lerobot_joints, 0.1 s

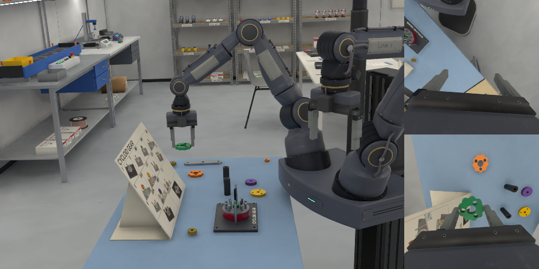R joints 2 23 -27 95 -10 56 -94, 433 -410 177, 0 0 -100, -95 31 0, 61. L joints -21 -11 -22 96 -24 93 16, 311 350 383, 0 0 -100, -31 95 0, 110. Torso joints 583. Base. Camera 1034 1340 775, -35 -89 -29, -93 38 -5
{"right_j1.pos": 2.4, "right_j2.pos": 22.9, "right_j3.pos": -26.7, "right_j4.pos": 94.6, "right_j5.pos": -9.5, "right_j6.pos": 55.8, "right_j7.pos": -93.6, "right_grip.pos": 55, "left_j1.pos": -20.6, "left_j2.pos": -11.2, "left_j3.pos": -21.9, "left_j4.pos": 96.3, "left_j5.pos": -24.1, "left_j6.pos": 93.4, "left_j7.pos": 15.5, "left_grip.pos": 100, "t1.pos": 583.1, "forward.pos": 0.0, "left.pos": 0.0, "turn_left.pos": 0.0}

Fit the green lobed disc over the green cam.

{"right_j1.pos": -4.7, "right_j2.pos": 20.2, "right_j3.pos": -25.3, "right_j4.pos": 101.9, "right_j5.pos": -12.9, "right_j6.pos": 53.7, "right_j7.pos": -87.1, "right_grip.pos": 52, "left_j1.pos": -20.6, "left_j2.pos": -11.2, "left_j3.pos": -21.9, "left_j4.pos": 96.3, "left_j5.pos": -24.1, "left_j6.pos": 93.3, "left_j7.pos": 15.5, "left_grip.pos": 100, "t1.pos": 583.1, "forward.pos": -0.1, "left.pos": 0.1, "turn_left.pos": 0.0}
